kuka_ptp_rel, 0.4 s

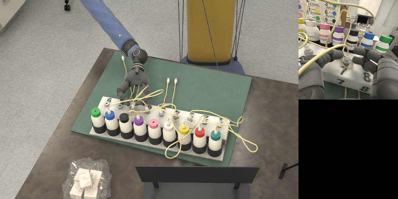R joints 62 56 -97 103 34 -44 154, 964 -353 105, 98 -3 -17, -1 -99 10, 24, tips 0 -24 159, 15 23 160, -15 22 160. Torso joints 786. Base. Camera 2120 -38 1548, -63 -13 -77, -10 99 -8

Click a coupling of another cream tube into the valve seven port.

PTP_REL {A1 1.40, A2 4.22, A3 -3.49, A4 8.53, A5 3.35, A6 -3.23, A7 -10.25}
GRIP(26.2)
SET_torso({t1 -1.2})
